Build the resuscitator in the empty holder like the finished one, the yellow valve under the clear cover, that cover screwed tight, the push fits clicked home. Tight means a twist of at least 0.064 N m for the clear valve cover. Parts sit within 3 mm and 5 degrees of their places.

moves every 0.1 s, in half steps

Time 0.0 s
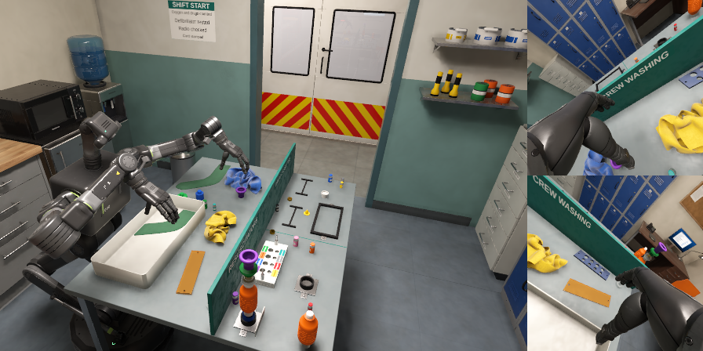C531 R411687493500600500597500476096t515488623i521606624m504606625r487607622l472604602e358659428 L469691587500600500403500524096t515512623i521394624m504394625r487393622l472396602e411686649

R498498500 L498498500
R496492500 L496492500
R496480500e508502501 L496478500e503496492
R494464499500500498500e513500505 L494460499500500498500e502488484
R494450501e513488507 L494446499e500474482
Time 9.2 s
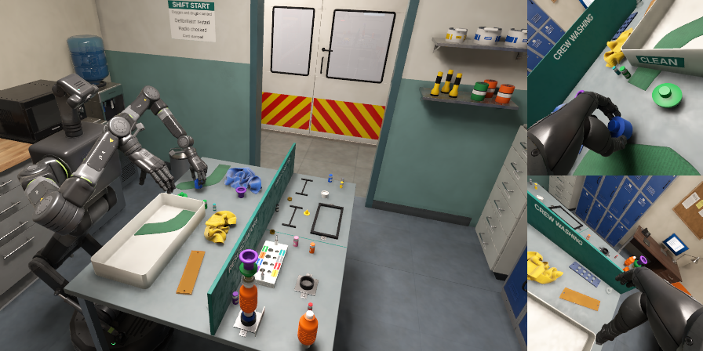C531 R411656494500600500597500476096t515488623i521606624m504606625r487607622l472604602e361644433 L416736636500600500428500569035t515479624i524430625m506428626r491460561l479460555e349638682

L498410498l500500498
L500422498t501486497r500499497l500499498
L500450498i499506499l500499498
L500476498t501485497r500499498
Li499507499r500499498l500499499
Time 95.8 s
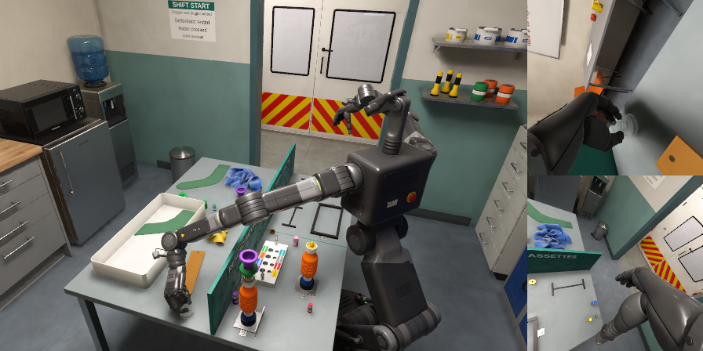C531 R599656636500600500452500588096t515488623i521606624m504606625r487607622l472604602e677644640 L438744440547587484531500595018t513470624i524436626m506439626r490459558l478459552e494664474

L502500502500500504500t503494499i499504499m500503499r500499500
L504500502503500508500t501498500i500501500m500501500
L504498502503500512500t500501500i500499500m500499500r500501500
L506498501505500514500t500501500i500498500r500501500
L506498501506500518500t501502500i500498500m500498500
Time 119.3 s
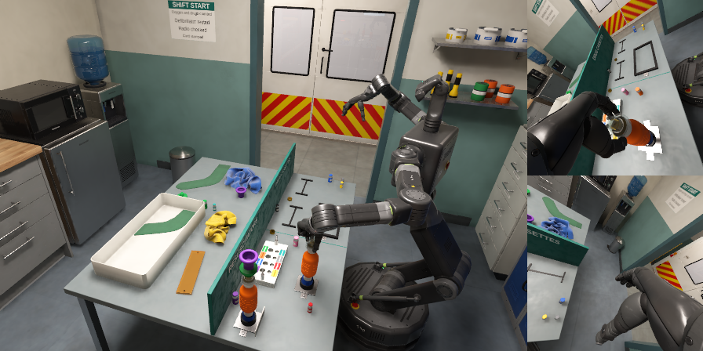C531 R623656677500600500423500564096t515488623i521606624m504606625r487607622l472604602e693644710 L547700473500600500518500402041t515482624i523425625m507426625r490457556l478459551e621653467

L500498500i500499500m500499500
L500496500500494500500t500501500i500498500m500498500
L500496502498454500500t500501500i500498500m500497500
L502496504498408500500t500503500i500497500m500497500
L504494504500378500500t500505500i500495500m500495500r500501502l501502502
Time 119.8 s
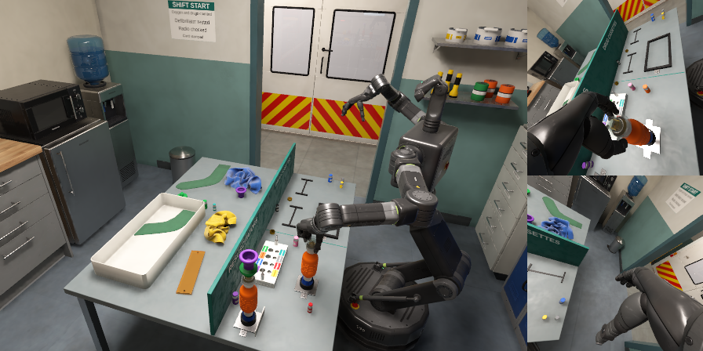C531 R622656677500600500423500564096t515488623i521606624m504606625r487607622l472604602e693644710 L547701473501600499544499410048t515485624i523422625m507423625r490457556l478459551e629652465

L504494502500374502500t500503500i501496500r500502506l500502505
L500496502500388502500i501498500r500501504l500501504e575428505
L498496504500402502500r500501507l500501503
L496498504500414502500l500500502
L498498504500424502500r500501505
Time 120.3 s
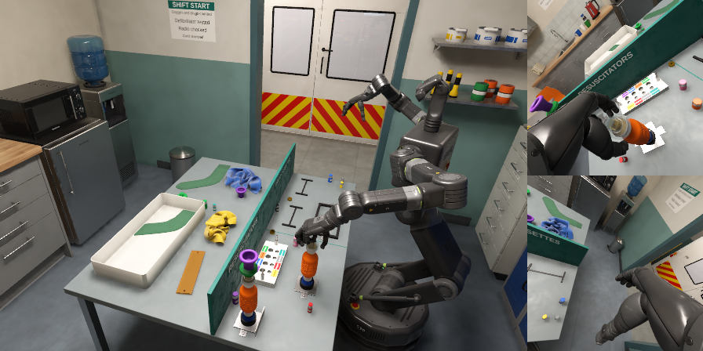C531 R623655677500600500423500564096t515488623i521606624m504606625r487607622l472604602e693643710 L547700472501600500597499474054t515488624i524418625m507419625r490459562l478461555e645634466

L500498504500432502500l501500502
L500496504500436502500l501500502
L501498506500438500500e455414549
L498498504502436500500l500500502
L498498502500432500500e468478517
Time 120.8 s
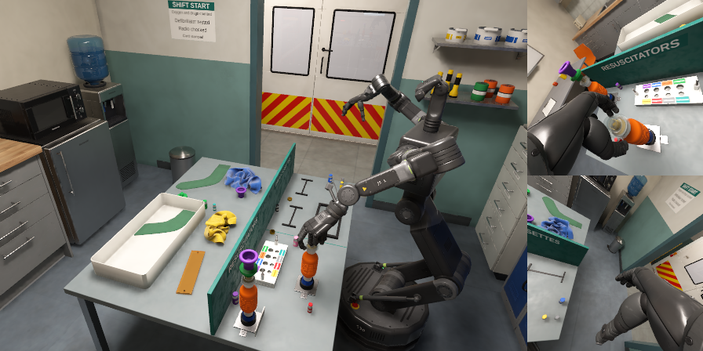C531 R623656677500600500423500564096t515488623i521606624m504606625r487607622l472604602e693644710 L547700473501600500594499535054t515488624i524418625m507419625r490460566l479461558e637611477

L498498500500430502500
L498498502500420502500
L500498502500400500500
L500496502500382500500
L498498502500374500500
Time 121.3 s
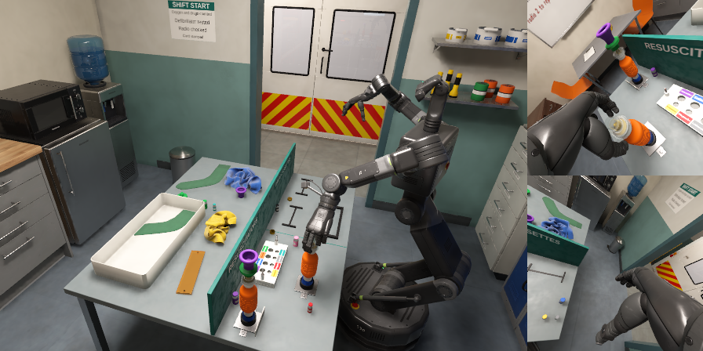C531 R623655677500600500423500564096t515488623i521606624m504606625r487607622l472604602e693644710 L547700472500600500544500590054t515488624i524418625m507419625r490460566l479461559e624611479

L498498504500372500500
L500500504500374498500
L502500504500396498500
L502500504500440498500
L502498504500480500500
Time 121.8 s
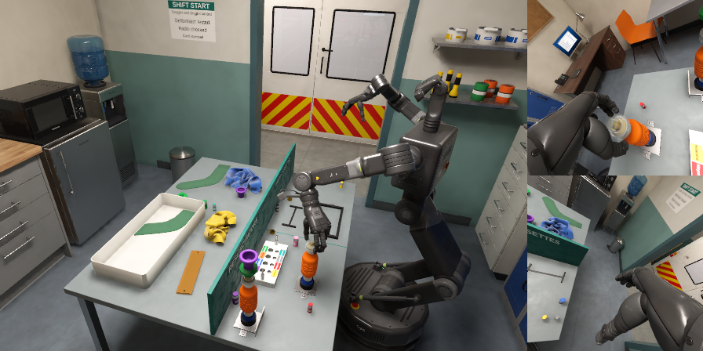C531 R622656677500600500423500564096t515488623i521606624m504606625r487607622l472604602e693644710 L547700473500600500457500590054t515488624i524418625m507419625r490460566l479461559e606620482

hold
hold
Lt500497500i500502500m500502500
L500498500t500494500i500505500m500505500
hold
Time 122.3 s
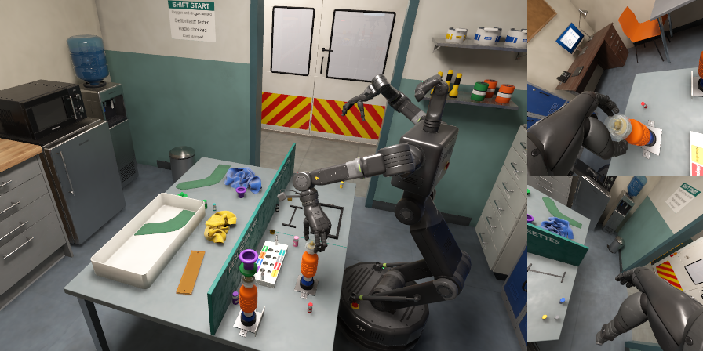C531 R623656677500600500423500564096t515488623i521606624m504606625r487607622l472604602e693644710 L547700473500600500455500589053t515487624i524419625m507420625r490460566l479461559e606620482

Lt500495500i500505500m500505500
Lt500501500i500505500m500501500
L502498502m499500500
Lt501492499i500502500m499503499
Lt502480497i499505499m499508498r500500497l500500497
L500498502t503471494i499510498m500512497l501500497
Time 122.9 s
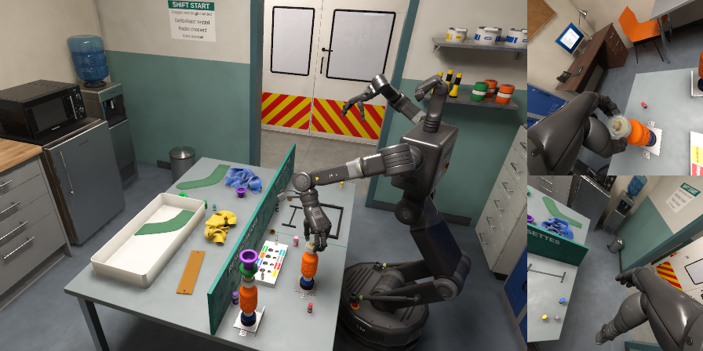C531 R623656677500600500423500564096t515488623i521606624m504606625r487607622l472604602e693644710 L547700473500600500455500590043t515482624i524424625m506424625r490460565l479461558e606620482

Lt502475494i499512498m500512497r500500497
Lt502475494i499514498m500514497r500500497l501499498
Lm500514496r500500497l501500498
L500500502l500500498
L500502502500506500500r500500497l500500498
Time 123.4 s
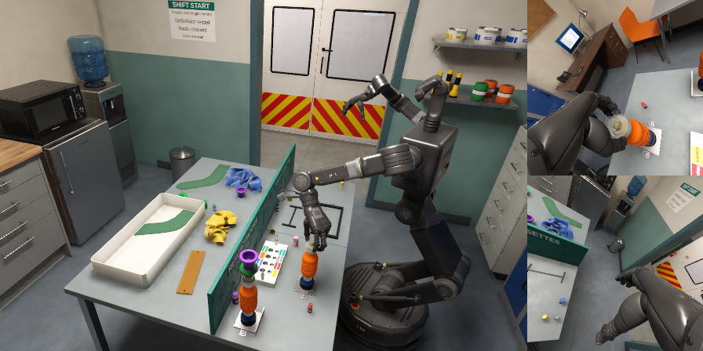C531 R623656677500600500423500564096t515488623i521606624m504606625r487607622l472604602e693644710 L547700473500600500456500590041t515481624i525425625m506425625r490460561l479461555e606620482

L500506502500516500500
L502508502500552500500r500499497l500499498
L500510502500592500500
L500508502502618500500
L502508502502624498500r499499499l500499499
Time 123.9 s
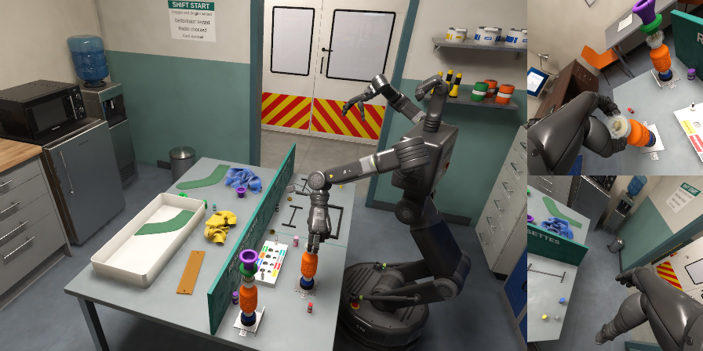C531 R623656677500600500423500564096t515488623i521606624m504606625r487607622l472604602e693644710 L547700472500600500506500600041t515482624i525425625m506425625r491459558l479459552e615614480

L502510504500628498500
L502510504500626500500
L500508504500604500500t502474494m500512497r500499499l500499499
L500508504500580500500
L500510504500566498500e515484509
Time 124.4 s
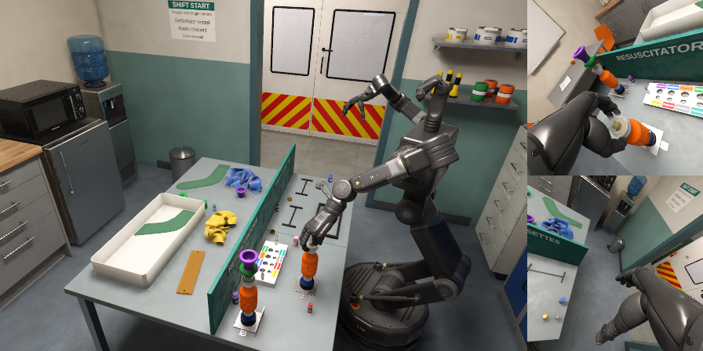C531 R623655677500600500423500564096t515488623i521606624m504606625r487607622l472604602e693644710 L547701473500600500586500551041t514482624i525426625m506425625r490458556l478458551e633610478

L500510504502562498500e503482512
L500508502500558500500e512506495
L500508502500554500500e538554460
L500508500500554500500
L500508502502556498500
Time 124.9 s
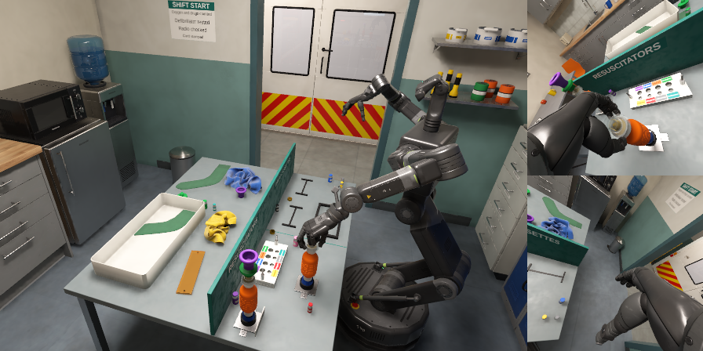C531 R623655677500600500423500564096t515488623i521606624m504606625r487607622l472604602e693643710 L547701472500600499600500506041t514482624i525426625m506425625r490458556l478458551e640617473

L500508502502558498500
L500508504500570498500
L500508504500582498500
L500508504500594498500
L500508504500608498500t504474494i497513497r500499499
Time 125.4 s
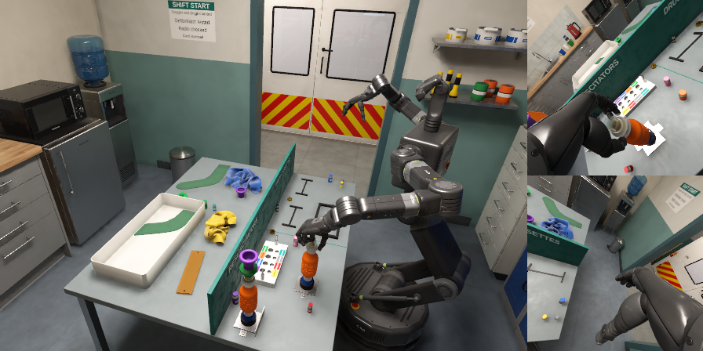C531 R623656677500600500423500564096t515488623i521606624m504606625r487607622l472604602e693643710 L547701472500600500583500444041t514482624i525425625m506425625r490458556l478458551e643643464

L500508504500620498500
L500508504500626498500
L500508504502610500500
L500508502502564500500
L502506502500526498500
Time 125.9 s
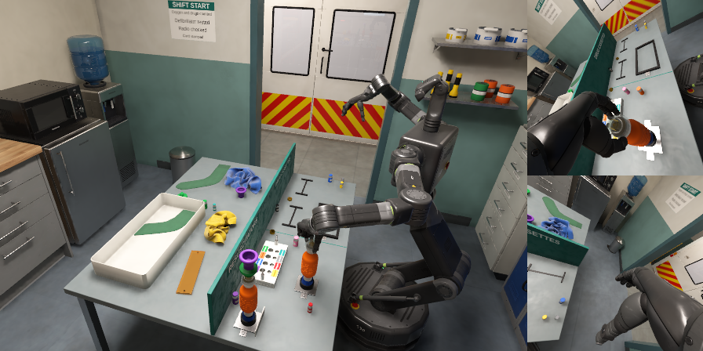C531 R623656677500600500423500564096t515488623i521606624m504606625r487607622l472604602e693643710 L547701473499600501518501402041t516482624i523425625m506425625r490457555l478458551e622653466

hold
hold
hold
L500504502t501483497i499508499m500508499
L500500502t500496500i500502500m500502500
L500498502t500501500i500499500m500499500
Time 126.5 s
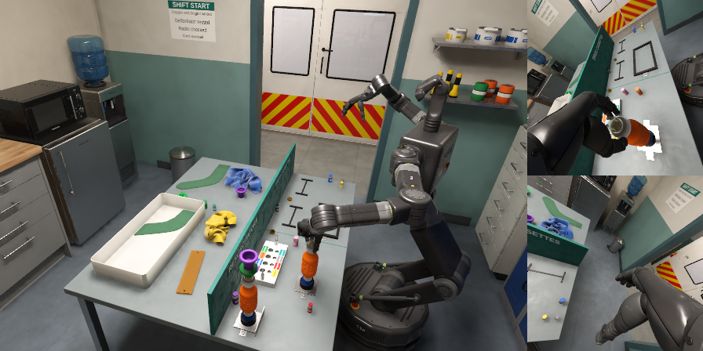C531 R623656677500600500423500564096t515488623i521606624m504606625r487607622l472604602e693643710 L547701473500600500517500401043t515483625i523425625m506425625r490457555l478458551e621653467

L500498502498492500500t500501500i500499500m500499500
L500496502498452500500t500501500i500498500m500498500
L502496502500408500500t500502500i500497500m500498500
L504496502500380500500t500505500i500495500m500495500r500501502l500501501
L504496504500378502500t500504500r500502506l501502505e600444496
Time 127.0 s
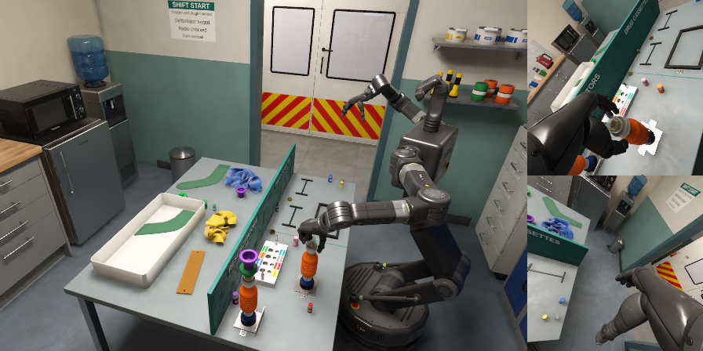C531 R623655677500600500423500564096t515488623i521606624m504606625r487607622l472604602e694643710 L547701472501600499571499429052t515487625i523420625m506420625r490458556l478458551e635650464

L500496504500386502500t500502500i500498500r500501504l500502503
L498496504500400502500r500503504l501502505
L496496504500412502500r500501505l500501504
L498498504500426502500
L498498504500436502500
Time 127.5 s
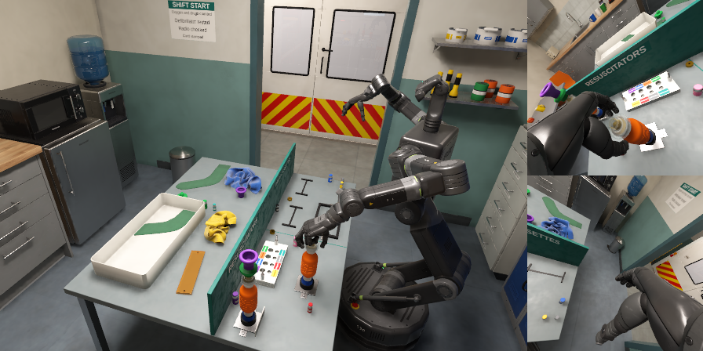C531 R623656677500600500423500564096t515488623i521606624m504606625r487607622l472604602e693644710 L547700472501600500600499499054t515488625i523419625m506419625r490460564l478461558e644627469

L500496504500442502500r500500502l501500502
L500498504500446500500
L501498506502442500500r500500501e458444538
L498500504502438500500e482498504
L498498502500434502500e491520487
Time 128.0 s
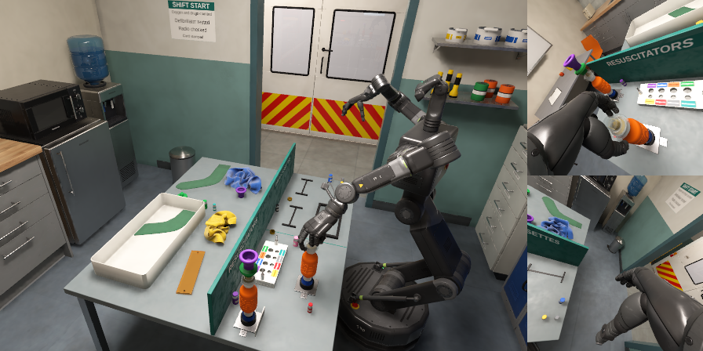C531 R623656677500600500423500564096t515488623i521606624m504606625r487607622l472604602e693643710 L547701473501600500589499546054t515488625i523419625m506419625r490460566l479461560e635609478

L500496498498432502500
L500496500500414500500
L498498504500392500500
L498498504500376500500
L498498504498374500500
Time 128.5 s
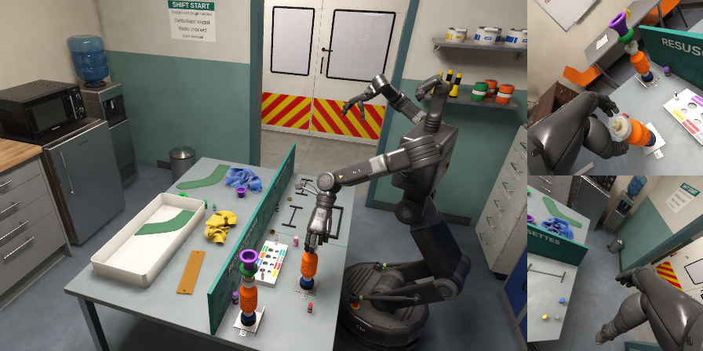C531 R623656677500600500423500564096t515488623i521606624m504606625r487607622l472604602e693643710 L547700473500600500535500594054t515488625i523419625m506419625r490460566l479461560e622612479

L500500502500376498500
L502500502502380498500e413542517
L502500504502412498500
L502498504500456500500e469510511
hold
